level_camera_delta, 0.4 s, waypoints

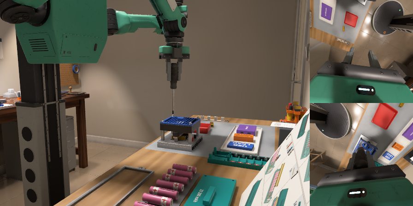R 74 60 1042, -1 100 0, 97 1 25, 29. L 96 -133 1275, -1 100 -1, -98 0 17, 45. Base. Camera 309, 0 15 99, 100 1 0

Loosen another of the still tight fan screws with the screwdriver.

R500509502501451499471 L500500501 B500500500
